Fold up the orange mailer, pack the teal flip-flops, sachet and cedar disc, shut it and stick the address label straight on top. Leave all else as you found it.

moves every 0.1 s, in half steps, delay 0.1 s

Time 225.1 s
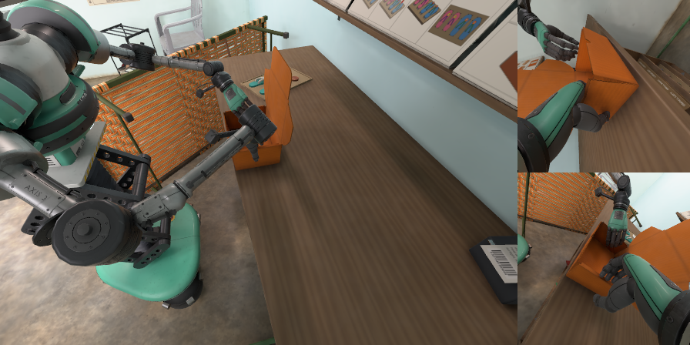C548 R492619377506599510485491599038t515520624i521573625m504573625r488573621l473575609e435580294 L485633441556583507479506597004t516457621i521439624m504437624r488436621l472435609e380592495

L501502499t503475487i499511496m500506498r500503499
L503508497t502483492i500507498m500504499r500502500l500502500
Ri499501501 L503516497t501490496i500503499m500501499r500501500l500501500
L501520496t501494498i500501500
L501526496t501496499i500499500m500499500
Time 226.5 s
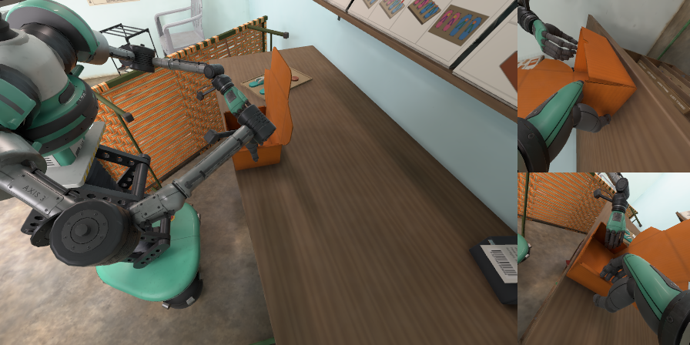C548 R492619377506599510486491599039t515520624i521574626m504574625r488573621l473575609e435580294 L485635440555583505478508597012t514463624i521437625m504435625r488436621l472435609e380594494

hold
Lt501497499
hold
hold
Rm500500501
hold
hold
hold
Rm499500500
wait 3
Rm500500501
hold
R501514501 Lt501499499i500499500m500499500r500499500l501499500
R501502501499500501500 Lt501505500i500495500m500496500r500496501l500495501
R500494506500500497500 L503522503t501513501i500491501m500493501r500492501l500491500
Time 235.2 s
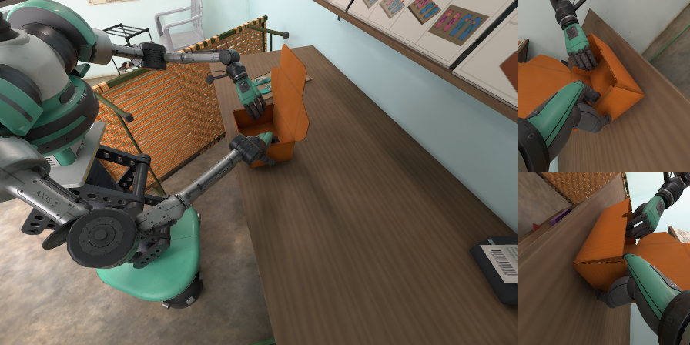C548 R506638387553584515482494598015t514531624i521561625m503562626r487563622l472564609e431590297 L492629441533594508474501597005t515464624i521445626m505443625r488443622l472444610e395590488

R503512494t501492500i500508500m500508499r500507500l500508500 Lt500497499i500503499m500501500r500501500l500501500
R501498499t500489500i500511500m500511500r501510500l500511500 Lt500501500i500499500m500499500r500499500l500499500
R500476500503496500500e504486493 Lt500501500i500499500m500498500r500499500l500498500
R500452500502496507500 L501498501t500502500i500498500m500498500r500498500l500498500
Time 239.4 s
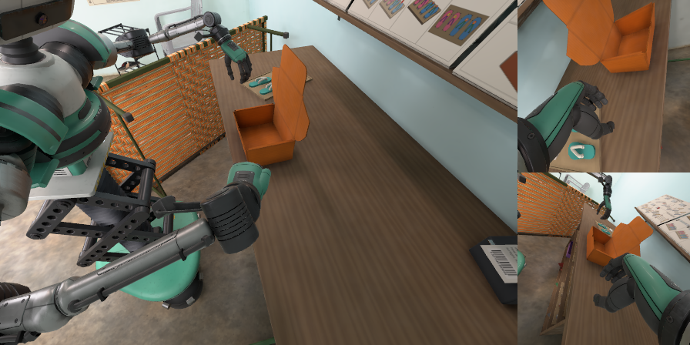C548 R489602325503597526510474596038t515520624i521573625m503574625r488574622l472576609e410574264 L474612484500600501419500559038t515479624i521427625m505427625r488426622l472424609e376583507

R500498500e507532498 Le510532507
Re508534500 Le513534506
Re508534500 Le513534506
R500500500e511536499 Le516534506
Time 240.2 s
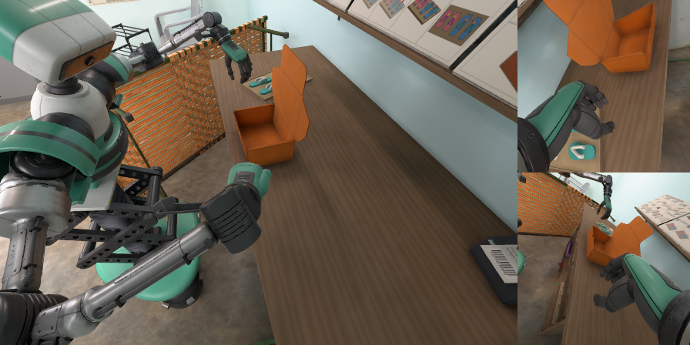C548 R489602325503597526510474596038t515520624i521573625m503574625r488574622l472576609e414588263 L474612484500600501419500559038t515479624i521427625m505427625r488426622l472424609e381597510

L500502500
hold
hold
hold
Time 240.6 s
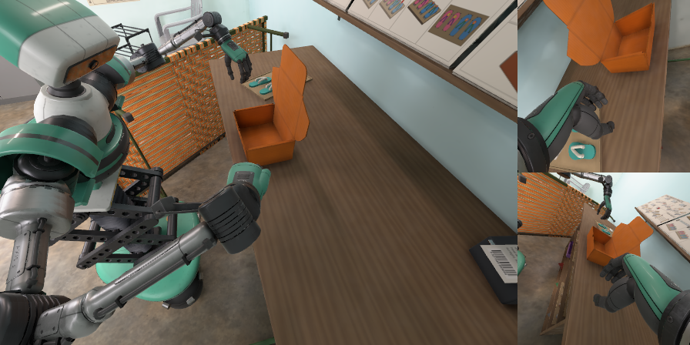C548 R489602325503597526510474596038t515520624i521573625m503574625r488574622l472576609e415589263 L474612484500600501419500559038t515479624i521427625m505427625r488426622l472424609e381598510

hold
hold
B503500500
B508499500
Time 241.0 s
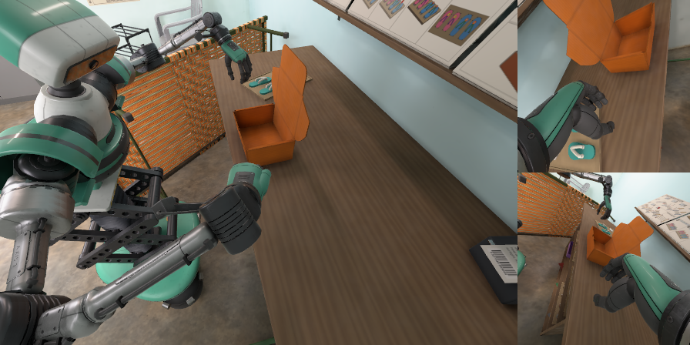C548 R489602325503597526510474596038t515520624i521573625m503574625r488574622l472576609e415589263 L474612484500600501419500559038t515479624i521427625m505427625r488426622l472424609e381598510

B515498500
B521498500
B527498500
B531497500
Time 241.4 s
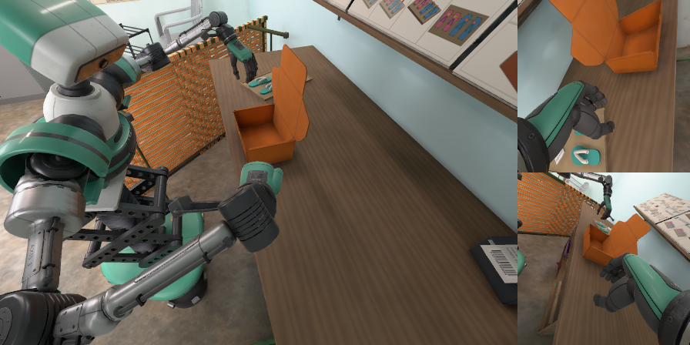C548 R496602325503597526510474596038t515520624i521573625m503574625r488574622l472576609e421589264 L482612484500600501419500559038t515479624i521427625m505427625r488426622l472424609e387598510

B534497500
B536497500
B536497500
B535497501
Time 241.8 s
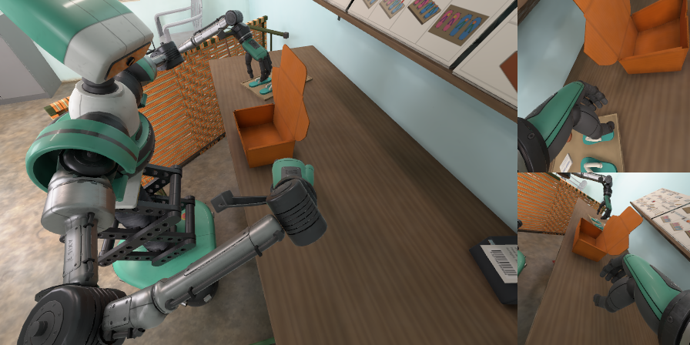C548 R511602327503597526510474596038t515520624i521573625m503574625r488574622l472576609e435589265 L497612486500600501419500559038t515479624i521427625m505427625r488426622l472424609e402598512

B532497501
B528497500
B524497500
B518498500
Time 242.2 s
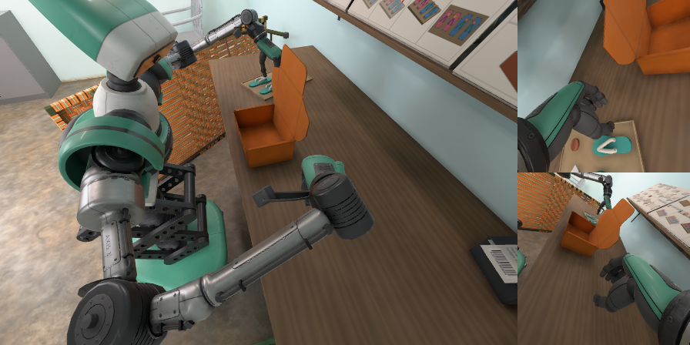C548 R525602328502597526510474596038t515520624i521573625m503574625r488574622l472576609e449589267 L510613487500600500419500559038t515479624i521427625m505427625r488426622l472424609e415598513

B511499500
hold
hold
hold
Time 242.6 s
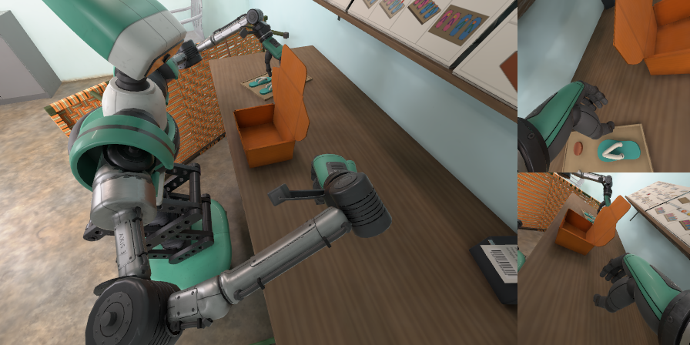C548 R529602329502597526510474596038t515520624i521573625m503574625r488574622l472576609e454589267 L514613488500600500419500559038t515479624i521427625m505427625r488426622l472424609e421598514

hold
hold
hold
hold
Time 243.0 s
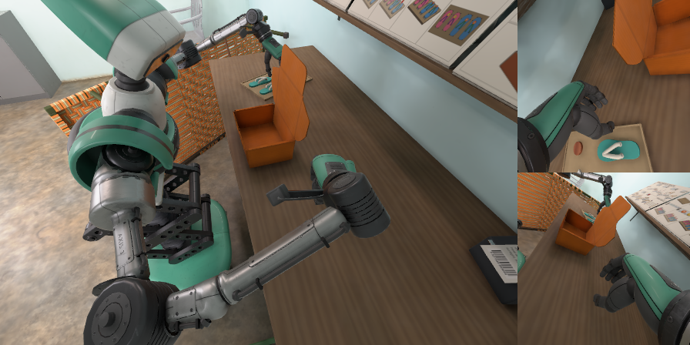C548 R529602329502597526510474596038t515520624i521573625m503574625r488574622l472576609e454589267 L514613488500600500419500559038t515479624i521427625m505427625r488426622l472424609e421598514

hold
Lt500502500i500498501
Lt500509501i500489502m500494501r500506498l500502500
Lt500520501i501478501m500483501r501523484l503517495
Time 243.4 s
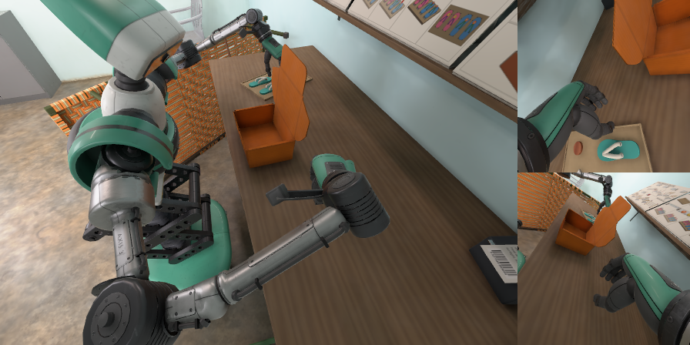C548 R528602329502597526510474596038t515520624i521573625m503574625r488574622l472576609e454589267 L514613488500600501419500559040t515480624i521425626m505427625r488426622l472424609e420598514

Lt500527499i502476499m501473500r502533464l506532481
Lt500523497i502480497m502474499r502523455l506533460
Lr501510466l502517460
Lt500506499i501495499l501504473
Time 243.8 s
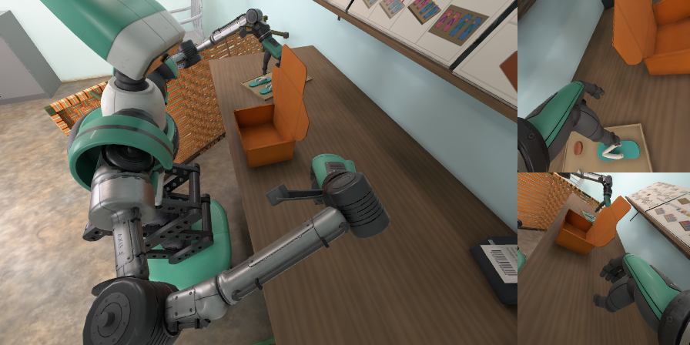C548 R528602329503597526510474596038t515520624i521573625m503574625r488574622l472576609e454589267 L514613488500600500419500559096t515508624i523397625m506397626r490460579l479461578e420598514

hold
Lr500499495l501500496
Lt500497501m500501500
L497502521500504500500t500489501i500506501m500506500
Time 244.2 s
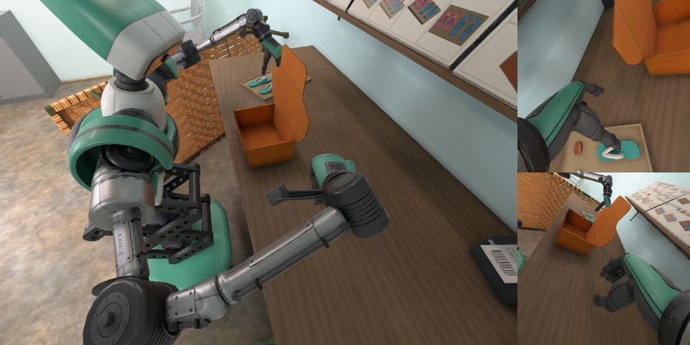C548 R528602329502597526510474596038t515520624i521573625m503574625r488574622l472576609e454589267 L514613488500600501419500559096t515512623i524394624m506394625r490460568l479461560e420598514

L494504554500510500500t500484501i500511501m500512500
L494510573500520500500t500487500i500512500m500512500
L496518577500530500500t500488500i500511500m500512500
L498530565500532500500t500493500i500512500m500512500
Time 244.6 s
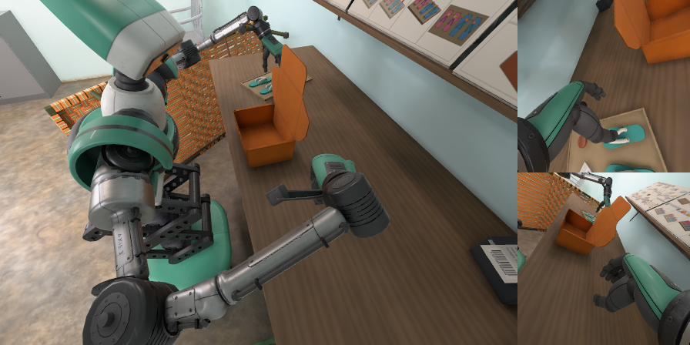C548 R528602329503597526510474596038t515520624i521573625m503574625r488574622l472576609e454589267 L513614499500600500426500567074t515496624i524407625m506406625r490460566l479461560e420598514

L498542547500526500500t500493500i500512500m500512500
L499536526501516501500t500494500i500505500m500505500
Li500504500m500505500
L499500501500502500500t500490499i500505500m500505499r500500499l500500499
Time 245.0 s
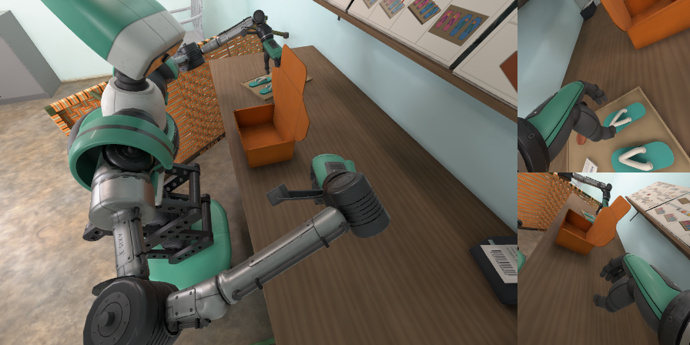C548 R528602329502597526510474596038t515520624i521573625m503574625r488574622l472576609e454589267 L513621508500600500438500579054t515487624i524419625m506418625r490460566l479461560e424601512

Lt500499500i500502500m500502500r501500500l500499500
Lr500500501l500500501
L499514501r500500501l500500501
L496538504
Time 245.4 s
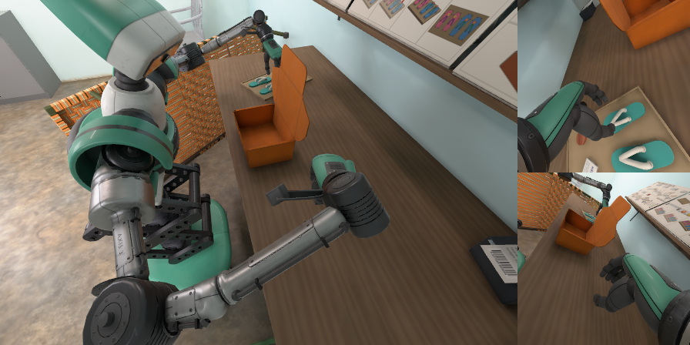C548 R528602329503597526510474596038t515520624i521573625m503574625r488574622l472576609e454589267 L513622508500600500439500579049t515485624i524421625m506421625r490460566l479461560e424601512

L493546505r500500499
L495538503
L499528501
L500526500
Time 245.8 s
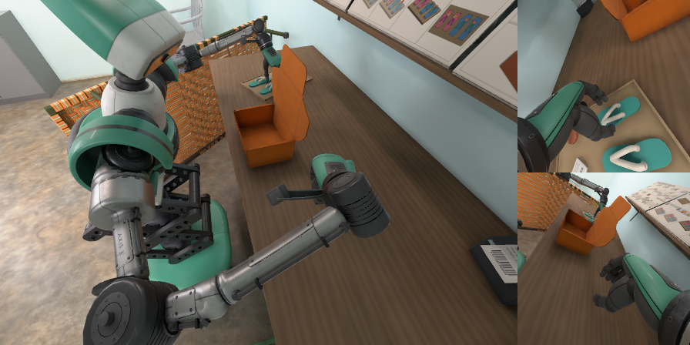C548 R528602329502597526510474596038t515520624i521573625m503574625r488574622l472576609e454589267 L512630509500600500439500579050t515485624i524421625m506421625r490460566l479461560e422603513

L500520500
hold
hold
hold
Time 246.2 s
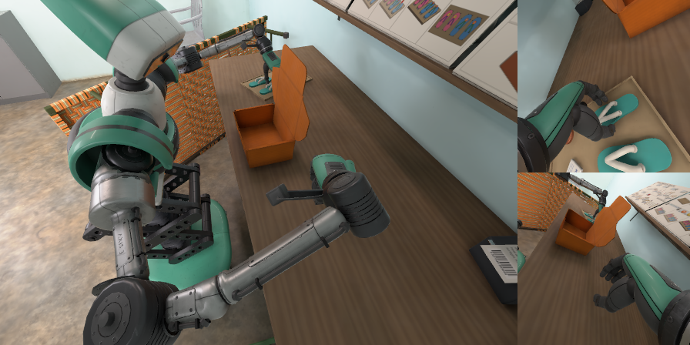C548 R528602329502597526510474596038t515520624i521573625m503574625r488574622l472576609e454589267 L512634509500600500439500579050t515485624i524421625m506421625r490460566l479461560e421604512

hold
Lt500497500i500503500m500503500
Lt500495500i500505500m500505500
Lt500495500i500505500m500505500
Lt500496500i500505500m500505500
Lt500496500i500505500m500505500
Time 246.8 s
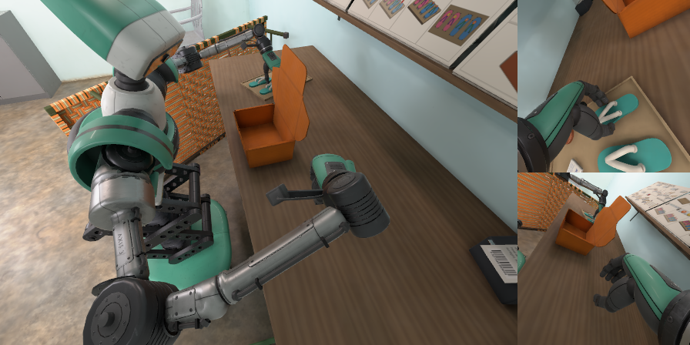C548 R528602329502597526510474596038t515520624i521573625m503574625r488574622l472576609e454589267 L512634509500600500439500579041t515481624i524425625m506425625r490460566l479461560e421604512

Lt500496500i500505500m500505500
Lt500496500i500505500m500505500
Lt500499500i500505500m500501500
Lt500501500i500505500
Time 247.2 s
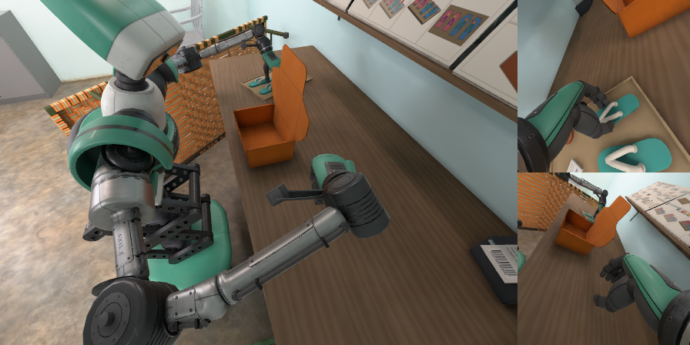C548 R528602329502597526510474596038t515520624i521573625m503574625r488574622l472576609e454589267 L512633509500600500439500579033t515478625i524431625m506429626r490460566l479461560e421604512

Li500505500
Lt500496499i500501499m500502499
Lt501490499i499503499m500505499r500500498l500500498
Lt501485497i499506498m500507498r500500497l501500497
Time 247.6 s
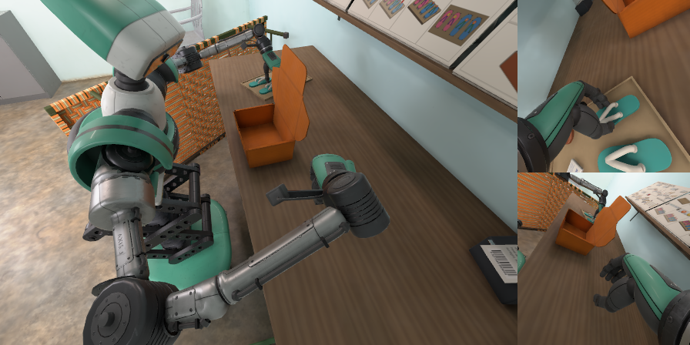C548 R528602329502597526510474596038t515520624i521573625m503574625r488574622l472576609e454589267 L512633509500600500439500579032t515479625i524435626m506430625r490460566l479461560e421604512

L500498500t501484496r500500497
L500488500r500500497l501499497
L500474500r500500497
L500458500t502493499i499508498m500503499r500500497l500500498
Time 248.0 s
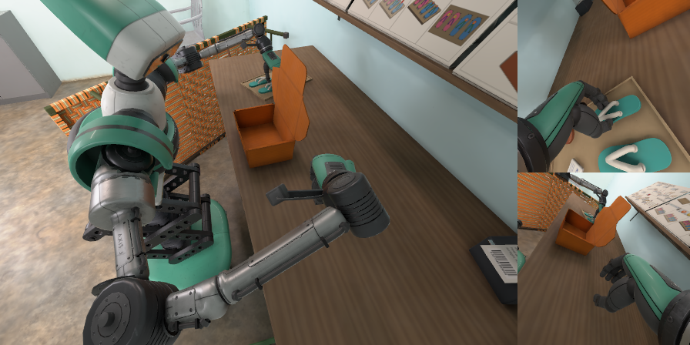C548 R528602329502597526510474596038t515520624i521573625m503574625r488574622l472576609e454589267 L512633509500600500439500579022t514472623i524436625m506435624r490460562l479461557e421604512

L500448500t503498501i499506499m500499501r500500497l500500498
L500438500t503499501i499505499l500500498
L500440497t502498500r500499498l500499498e516480501
L500462497t501494499i499506499m500501500
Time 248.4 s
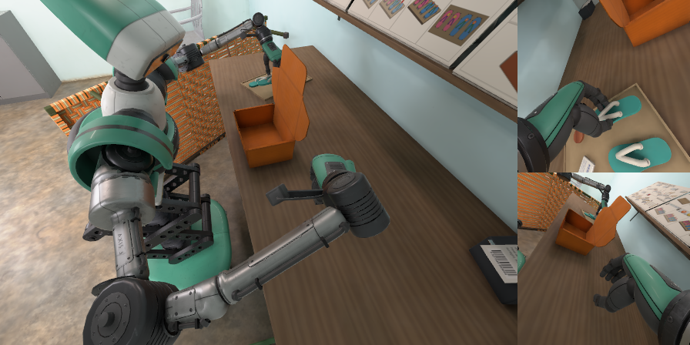C548 R528602329503597526510474596038t515520624i521573625m503574625r488574622l472576609e454589267 L512622509500600500439500579022t515473624i524437625m506436624r490460559l479460554e424601512

Lr499498499
hold
hold
hold
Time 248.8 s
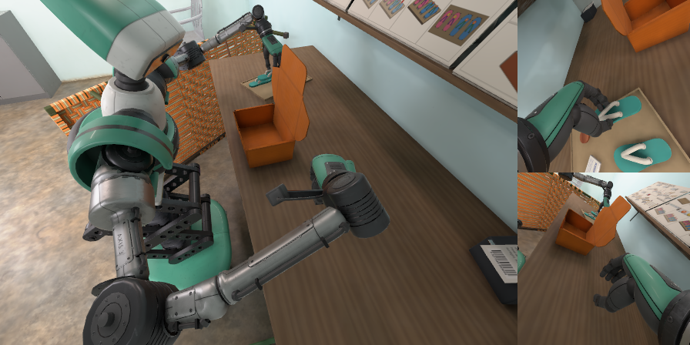C548 R528602329502597526510474596038t515520624i521573625m503574625r488574622l472576609e454589267 L512617509500600500439500579021t515473624i524437626m506437624r490458558l479459553e425599512

L497498497500504500500
L483494477500526500500
L468490455500550500500
L459488441499560499500t502493499i499506498m500501500
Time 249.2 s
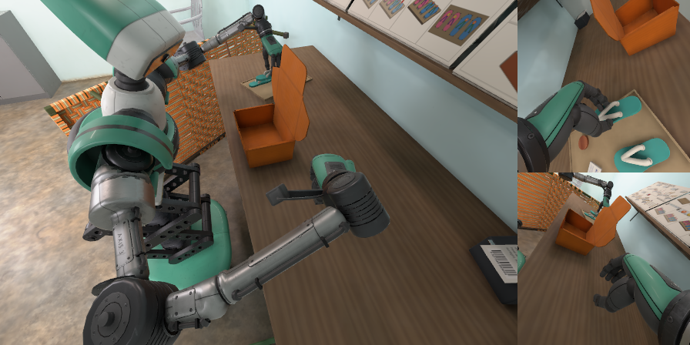C548 R528602329502597526510474596038t515520624i521573625m503574625r488574622l472576609e454589267 L509617506500600500449500586021t515473624i524437626m506437624r490458558l478459553e425600512

L457486434496562499500t502492498i499507498m500502500
L453486423496562499500t502490498i499508498r500499499l500499499
L451484413496560499500t503489497m500502499e506496500
L455482403496552499500t503488497i498510497m500502499r500499499l500499499e504490501
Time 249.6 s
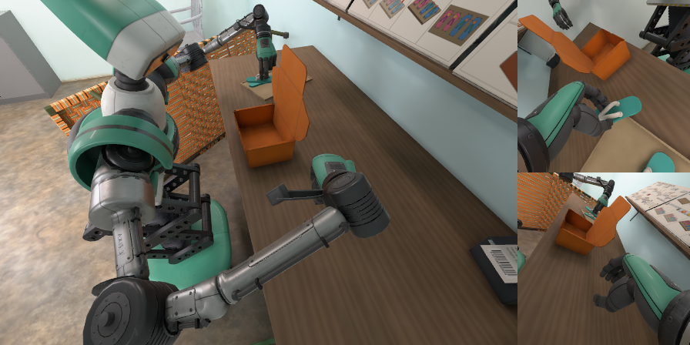C548 R528602329502597526510474596038t515520624i521573625m503574625r488574622l472576609e454589267 L500614490501600498493502600020t515472624i524437626m506439624r490458557l478459552e427601511

L463482397496542502500t503487497i498511497m500503499e512498495
L473486390496530502500i498511496r500500499e522508490
L483488388497516500500t503486496i498512496m500503499e526510489
L491490387497504500500
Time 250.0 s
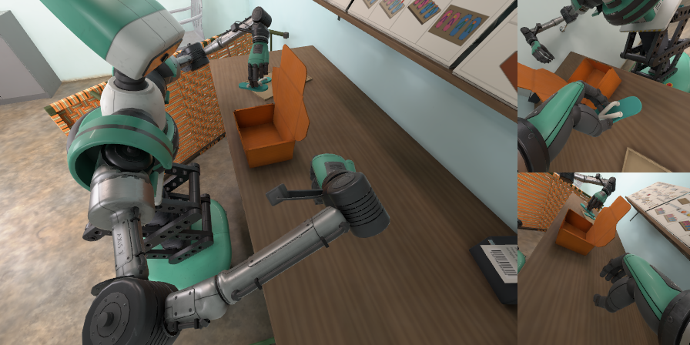C548 R528602329502597526510474596038t515520624i521573625m503574625r488574622l472576609e454589267 L493611468501600496521503598019t515472624i524437626m506440624r490457556l478458551e429600511

L501488385499492501500
L509492385500482500500
L517496386501476501500
L521498387501470501500
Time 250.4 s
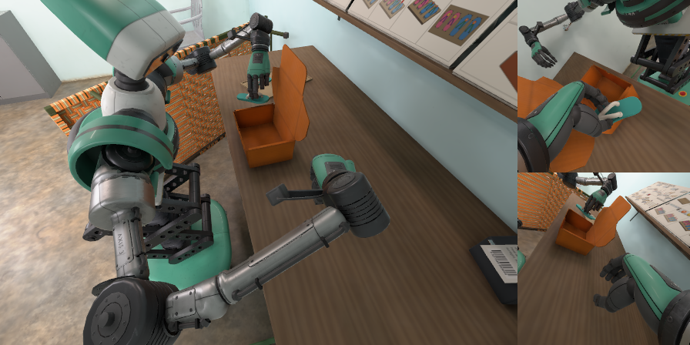C548 R528602329502597526510474596038t515520624i521573625m503574625r488574622l472576609e454589267 L493610444500600497513503599019t515472624i523437626m506440624r490457556l478458551e438603507

L525502388503464500500
L528506388503464500500
L528512391500466500500
L526534399499472499500
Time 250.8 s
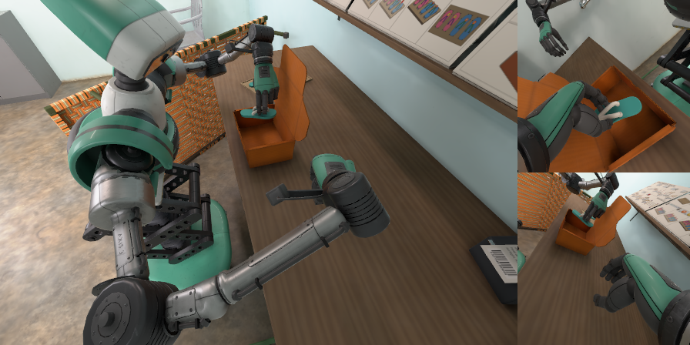C548 R528602329502597526510474596038t515520624i521573625m503574625r488574622l472576609e454589267 L499611420499600500489500599019t515472624i523437626m506440624r490457556l478458551e449604498

L523558418500480497500
L514574448500486497500
L509576475499488499500
L504564490499490499500t504485496
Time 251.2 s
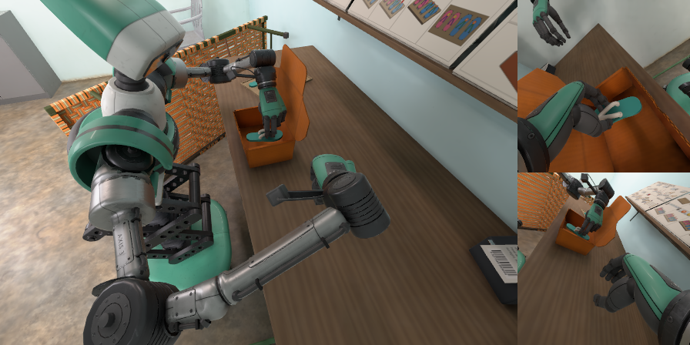C548 R528602329502597526510474596038t515520624i521573625m503574625r488574622l472576609e454589267 L503624406500600500475499597019t515472624i523437626m506440624r490457556l478458551e456609491

L501548496
L501532499t504488497i499511497m499501500
L501522499500500500500t504490498i499510497m499500500
L500510500
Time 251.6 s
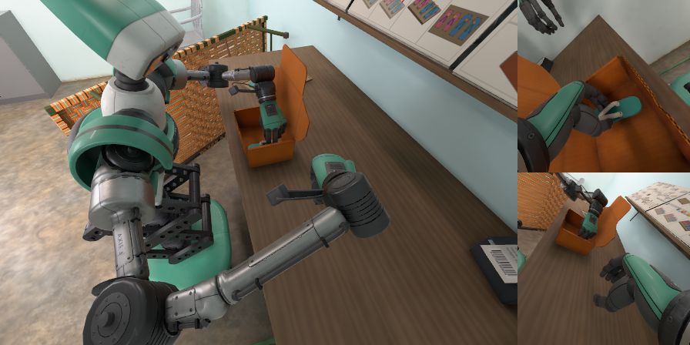C548 R528602329502597526510474596038t515520624i521573625m503574625r488574622l472576609e454589267 L504633405500600500472500596019t515472624i524438626m506440624r490457556l478458551e453613491

hold
Lt503492499i498508498
Lt502493499i499507498m501499500
Lt502495499i499505498r500500501
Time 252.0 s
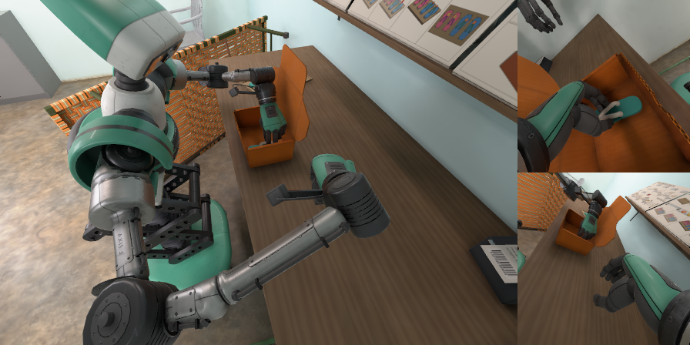C548 R528602329502597526510474596038t515520624i521573625m503574625r488574622l472576609e454589267 L504634405500600500472500596019t516473625i524437626m506440624r490457556l478458551e452614491

Lt500498499i500502499m500500501r500500501
Lt500501500i500499500m499500500r500500499
Lt500501500i500499500m499499500r500500499
Lt500502500i500498500m500498500
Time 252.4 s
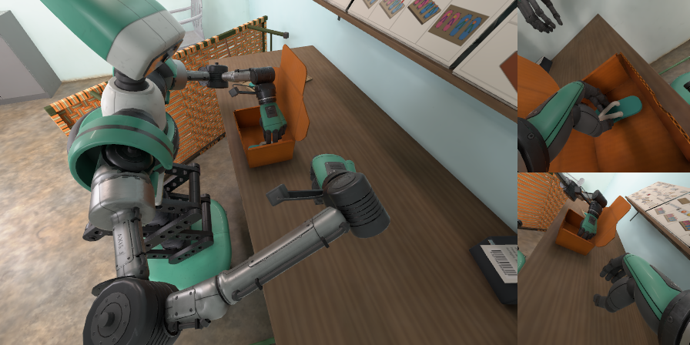C548 R528602329502597526510474596038t515520624i521573625m503574625r488574622l472576609e454589267 L504634405500600500472500596022t515474625i524436626m506439624r490457556l478458551e452614491

Lt500502500i500498500m500497500
Lt500505500i500493500m500494500r500501501l500501501
Lt500508500i500490500m500489501r500503503l500500503
Lt500505500r500502506l500501504
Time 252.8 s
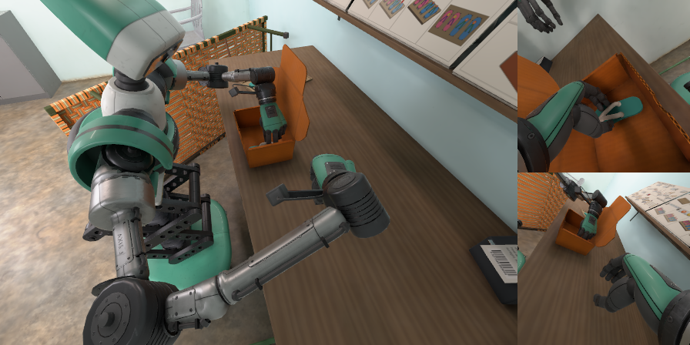C548 R528602329502597526510474596038t515520624i521573625m503574625r488574622l472576609e454589267 L504634405500600500472500596030t515478625i524431626m505434624r490458557l478459552e452614491

Lm501494501l501503504
Li499499500r500500503l501502504
Lr500500502l501501503
Lm500499500r500500502
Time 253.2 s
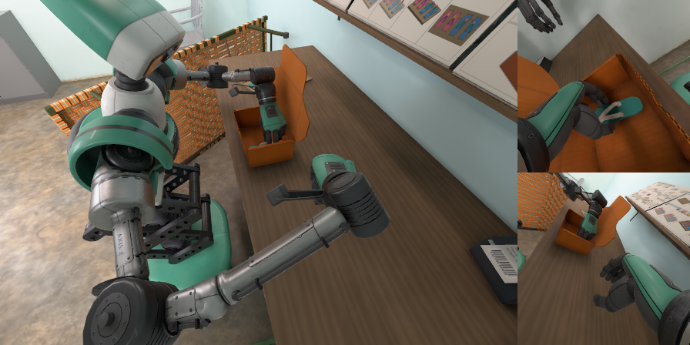C548 R528602329502597526510474596038t515520624i521573625m503574625r488574622l472576609e454589267 L504634405500600500472500596041t515482625i524425626m506426626r490460563l479461558e452614491

L499496501r500500502l500500502
L499486504r500500502
L497452503500504500500r500500502
L496420504501510499500
L490412526500514497500
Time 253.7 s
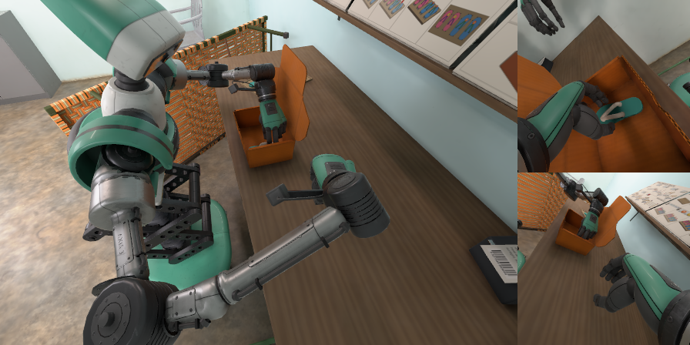C548 R528602329502597526510474596038t515520624i521573625m503574625r488574622l472576609e454589267 L504629405500600500473500596042t515482625i523425626m506425626r490460565l478461559e454612491

L482424556500516497500
L479450583500520497500
L480474600501522496500
L480490606503524494500e442490550
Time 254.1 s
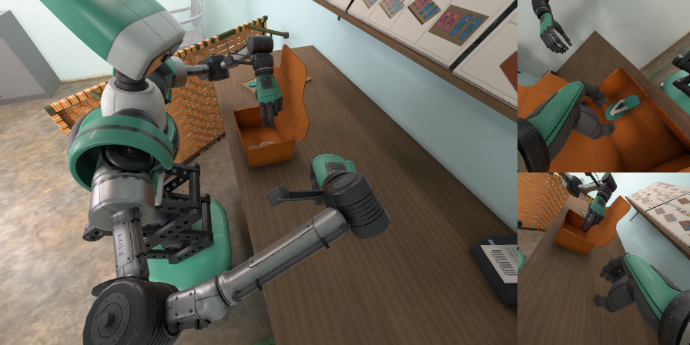C548 R528602329502597526510474596038t515520624i521573625m503574625r488574622l472576609e454589267 L500614416503600500485501599042t515482625i523425626m506425626r490460566l478461560e452606496

L480496609501526493500e437488546
L483498609501526490500e436490542
L483502609501522490500
L485504610501516493500
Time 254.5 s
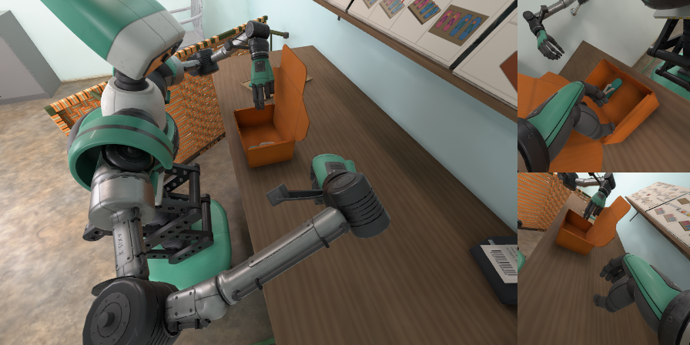C548 R528602329503596526510474596038t515520624i521573625m503574625r488574622l472576609e454589267 L497612439510600499504500600042t515482625i523425626m506425626r490460566l478461560e438604506

L489506611503510494500
L492508611
L493510609
L497512608500492503500
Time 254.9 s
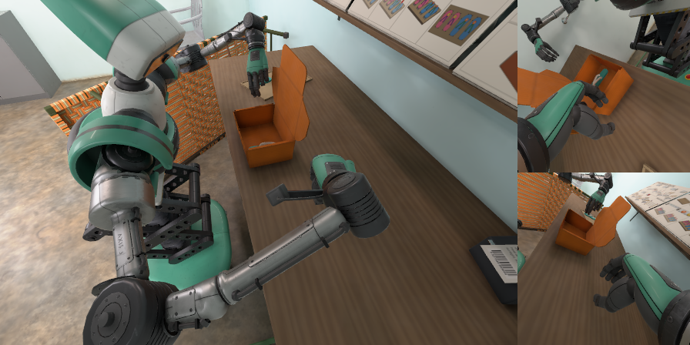C548 R528602329502597526510474596038t515520624i521573625m503574625r488574622l472576609e454589267 L495613462514599499512500599042t515482625i523425626m506425626r490460566l478461560e425602512

L502512609500484503500e462480512
L503512610500478506500e469478510
L503514607500474508500
L507516606501468511500
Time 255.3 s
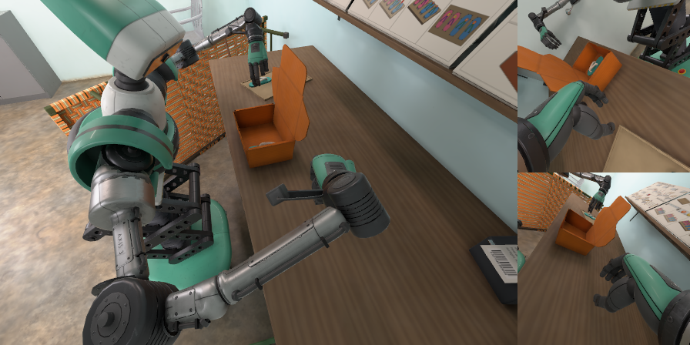C548 R528602329503597526510474596038t515520624i521573625m503574625r488574622l472576609e454589267 L495615486512599499502501600042t515482625i523425626m506425626r490460566l478461560e417598514

L513514606499462513500
L516514605501456511500
L516514605501452511500
L514512598500452508500
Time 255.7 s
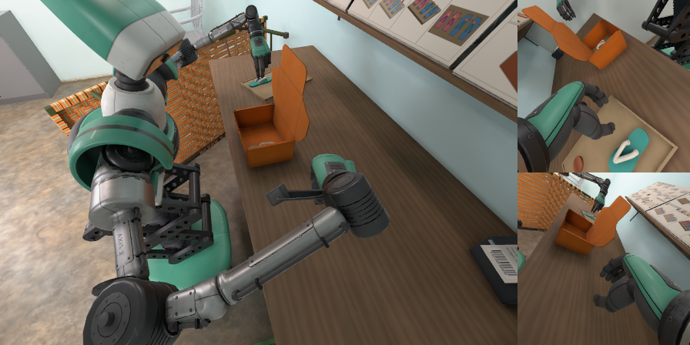C548 R528602329503597526510474596038t515520624i521573625m503574625r488574622l472576609e454589267 L497618509504600500474501597042t515482625i523425626m506425626r490460566l478461560e417597515

L513510584502456504500
L508506551501472501500
L504502517
L501498501503498500500
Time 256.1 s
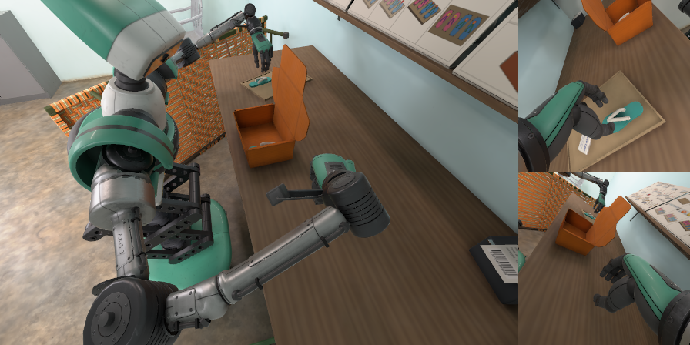C548 R528602329503597526510474596038t515520624i521573625m503574625r488574622l472576609e454589267 L499620526500600499447501585042t515482625i523425626m506425626r490460566l478461560e419597514

hold
L500504500t500502500i500498500m500498500
L500526500t500503500i500497500m500496500
L500546500
